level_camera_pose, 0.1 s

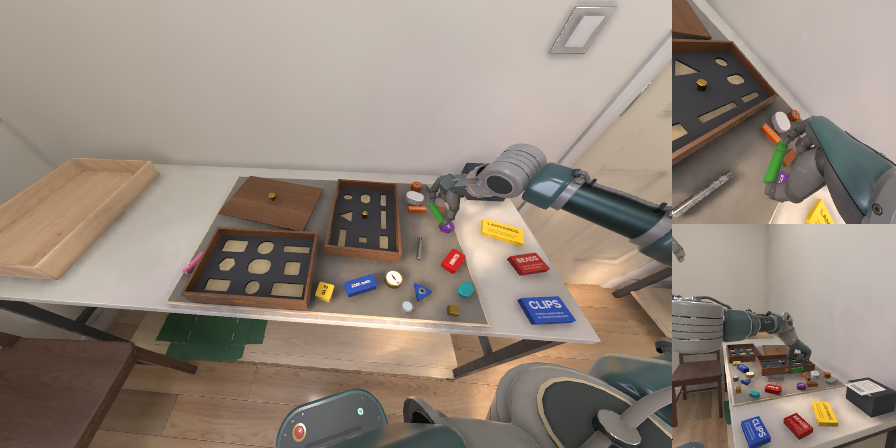R 276 431 425, 1 100 0, -16 0 99, 42, tips 15 7 124, 16 84 125, 6 44 64, -10 42 56, -22 41 51. Base. Head -14 49. Camera 516, 0 75 66, 100 0 0
R569608356501600500484500599042t500500500i500500500m500500500r500500500l500500500 B500500500 E500500

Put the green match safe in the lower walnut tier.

R558606354503600500469501595027t501519499i501483499m500501499r499500500l500501499 E501500
